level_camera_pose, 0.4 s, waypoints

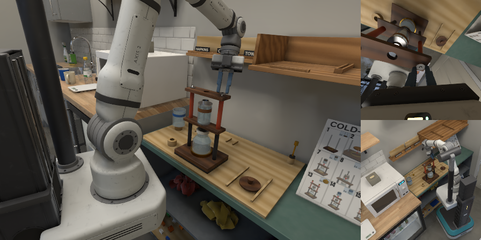R 163 172 691, -13 93 -35, 95 1 -32, 21. Base. Camera 520, 1 40 92, 100 -4 0
R541543423487593465595501468021 B500500500

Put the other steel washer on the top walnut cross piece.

R541545423487593465595501468000
